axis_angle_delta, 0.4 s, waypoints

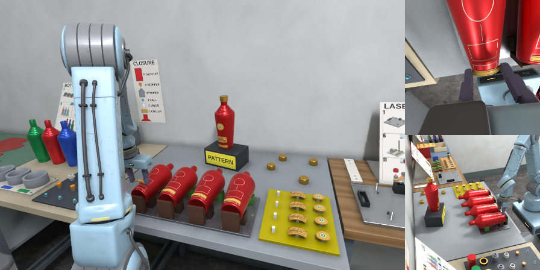R 403 187 105, 6 -1 -100, -2 -100 1, 45. Base. Camera -189 -294 500, 88 33 -34, 32 -94 -8

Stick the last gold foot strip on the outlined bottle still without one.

position: -0.3 0.0 -1.7; rotation: 0.60 -0.24 0.76 0.3; gripper: 3.6
